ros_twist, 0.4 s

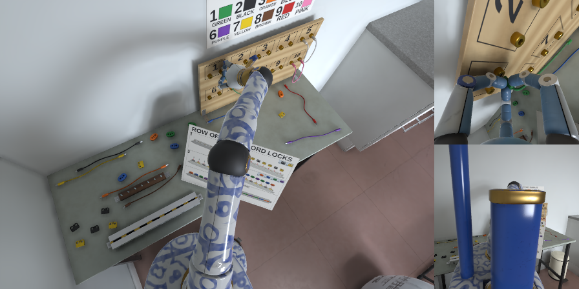R 756 -276 286, 71 19 -68, -68 -9 -73, 6, tips 0 -8 131, 12 5 133, -11 5 133. Base. Camera 169 -30 1016, 38 -16 -91, -30 -95 4

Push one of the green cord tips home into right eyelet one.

twist: {linear: {x: 0.012, y: 0.003, z: 0.000}, angular: {x: 0.00, y: 0.00, z: 0.00}}
gripper: {position: 0.000}
thumb: {thumb_x: 0.000, thumb_y: 0.000, thumb_z: 0.000}
index: {index_x: 0.000, index_y: 0.000, index_z: 0.000}
middle: {middle_x: 0.000, middle_y: 0.000, middle_z: 0.000}
cmd_vel: {linear: {x: 0.000, y: 0.000}, angular: {z: 0.000}}
